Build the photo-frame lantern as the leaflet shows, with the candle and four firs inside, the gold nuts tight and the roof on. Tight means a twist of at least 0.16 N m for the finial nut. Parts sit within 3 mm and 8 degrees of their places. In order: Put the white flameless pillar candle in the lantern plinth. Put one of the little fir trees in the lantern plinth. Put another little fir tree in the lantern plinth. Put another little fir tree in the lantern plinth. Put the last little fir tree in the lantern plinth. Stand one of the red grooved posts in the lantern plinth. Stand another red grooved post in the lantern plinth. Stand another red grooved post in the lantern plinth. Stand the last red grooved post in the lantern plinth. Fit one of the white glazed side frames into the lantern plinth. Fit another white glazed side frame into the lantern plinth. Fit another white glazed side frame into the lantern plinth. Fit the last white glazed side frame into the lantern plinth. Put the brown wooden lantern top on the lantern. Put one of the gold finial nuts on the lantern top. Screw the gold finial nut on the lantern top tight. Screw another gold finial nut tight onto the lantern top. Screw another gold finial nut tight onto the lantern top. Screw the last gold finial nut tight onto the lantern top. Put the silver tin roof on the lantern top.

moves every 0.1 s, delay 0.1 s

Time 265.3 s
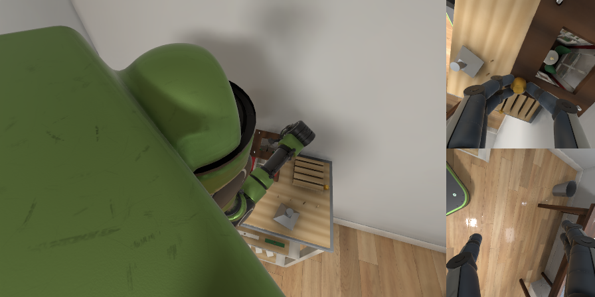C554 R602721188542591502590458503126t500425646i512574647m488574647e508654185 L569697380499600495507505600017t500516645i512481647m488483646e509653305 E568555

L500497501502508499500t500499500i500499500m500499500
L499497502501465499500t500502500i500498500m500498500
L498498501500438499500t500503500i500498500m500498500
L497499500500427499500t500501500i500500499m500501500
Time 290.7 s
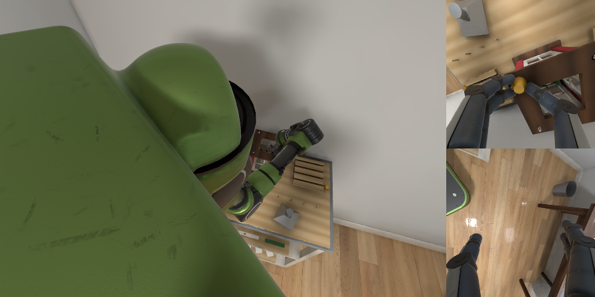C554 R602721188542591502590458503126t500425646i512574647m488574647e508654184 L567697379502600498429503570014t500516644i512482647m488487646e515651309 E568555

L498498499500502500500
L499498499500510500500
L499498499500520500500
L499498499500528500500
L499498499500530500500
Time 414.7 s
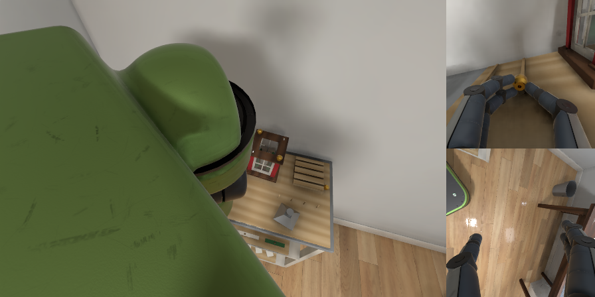C554 R603721188542591502590458503126t500425646i512574647m488574647e509654185 L504740392517518597591534478014t500516644i512482646m488488646e491657289 E568555

Lt500506501i500497500m500492501
hold
hold
hold
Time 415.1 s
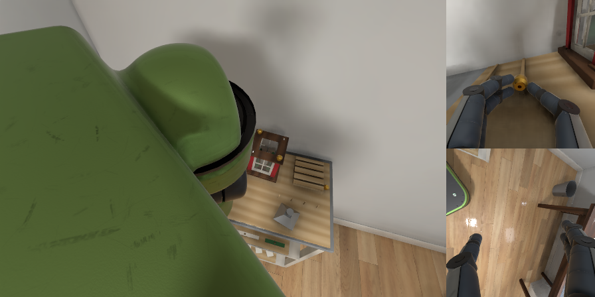C554 R603721188542591502590458503126t500425646i512574647m488574647e509654185 L504740392517518597591534478022t500520645i512480646m488481647e491657289 E568555

Lt500505500i500495500m500494500
Lt500505500
hold
hold
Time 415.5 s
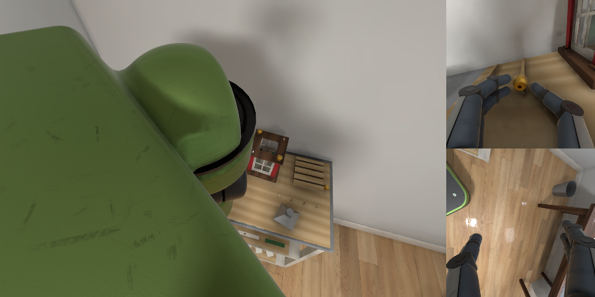C554 R603721188542591502590458503126t500425646i512574647m488574647e509654185 L504740392517518597591534478033t500526645i512476647m488476647e491657289 E568555

Lt500503500i500497500m500497500
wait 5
L499492499
L499484499
L500478499495499501500
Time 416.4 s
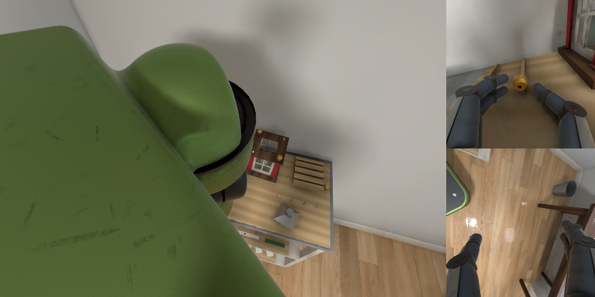C554 R603721188542591502590458503126t500425646i512574647m488574647e509654185 L504739392517518597591534478039t500529645i512472647m488472647e492657289 E568555

L500477500490499502500
L501481501483497503500
L501486501478496504500
L501490502473495504500
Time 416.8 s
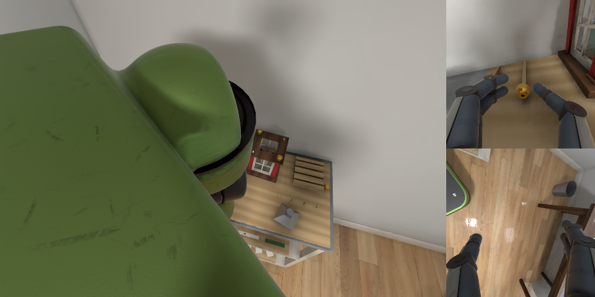C554 R603721188542591502590457503126t500425646i512574647m488574647e509654185 L504733392515527595591533476039t500529645i512472647m488472647e494656279 E568555

L500492503471495504500
L500494505468494504500
L500496505465494504500
L501497506461493504500
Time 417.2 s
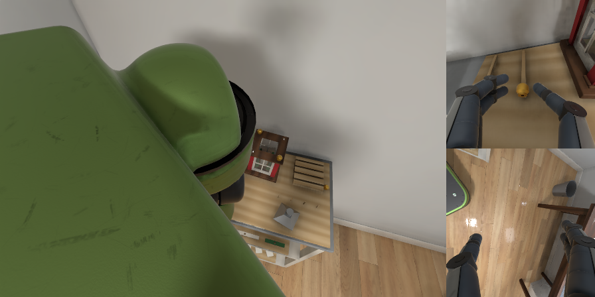C554 R603721188542591502590458503126t500425646i512574647m488574647e509654185 L504731393509554583591529471039t500529645i512472647m488472647e494656276 E568555

L501498507457492504500
L501498508455491504500
L500499508454491503500
L500501507454492502500
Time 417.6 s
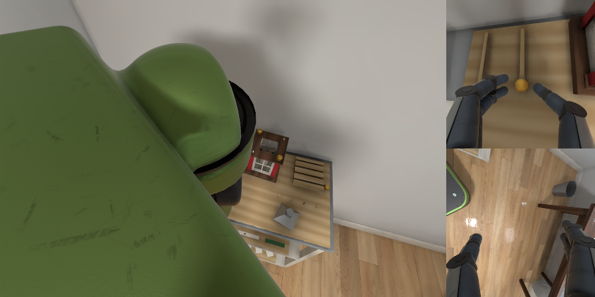C554 R603721188542591502590458503126t500425646i512574647m488574647e509654185 L505732394501584554592520467040t500529645i512472647m488472647e492657288 E568555

L500502507455492501500
L501503506458493501500
L501503505464494500500
L500502502475496500500
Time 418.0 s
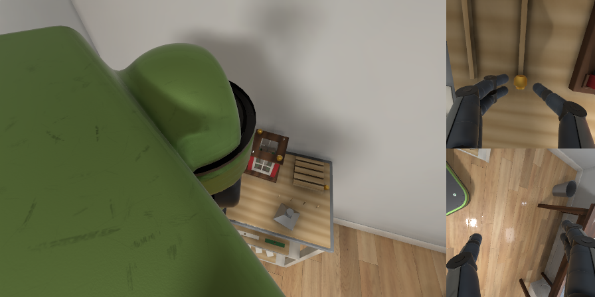C554 R603721188542591502590458503126t500425646i512574647m488574647e509654185 L505733395497600508595506469040t500529645i512472647m488472647e491653313 E568555

L500500500
hold
hold
hold
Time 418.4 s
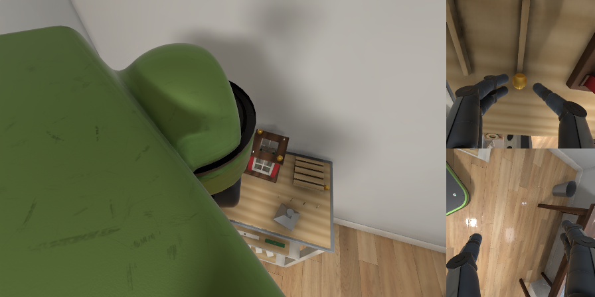C554 R603721187542591502590458503126t500425646i512574647m488574647e509654184 L505734395496599486596500472040t500529645i512472647m488472647e491648326 E568555

hold
L500504499
L500509499
L500512499
